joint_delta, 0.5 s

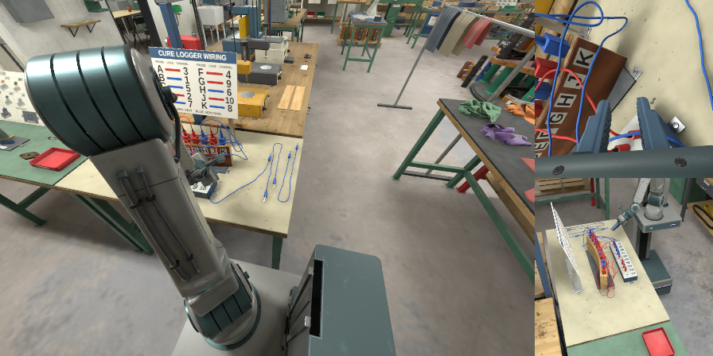R joints 41 12 -12 140 57 -26 23, 269 -417 147, 7 -75 -66, -64 47 -61, 25. Torso joints 529. Base. Head -77 47. Camera -59 72 680, 15 -66 -73, -97 -22 0

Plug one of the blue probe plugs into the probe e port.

R584465481504441546691500 B500500500
